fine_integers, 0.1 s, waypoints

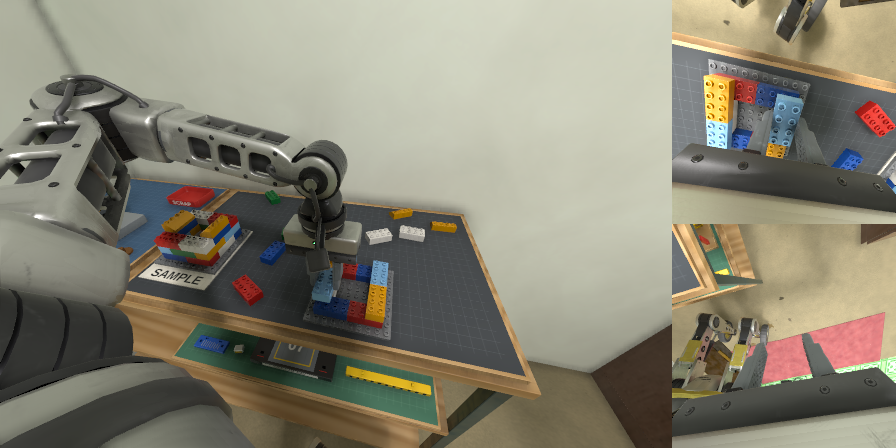R 343 -320 184, 0 0 -100, 33 -94 0, 48. L 326 209 85, 0 -1 -100, -33 94 -1, 30. Base. Camera 113 48 406, 67 44 -59, 55 -84 0
34316,-32016,18392,30939,5297,28,4835,32599,20939,8471,5324,-30940,97,3035,0,0,0

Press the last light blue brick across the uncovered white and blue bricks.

34275,-31996,18401,30924,5399,142,4835,32565,20968,8120,5471,-30962,-47,0,0,-2,-6
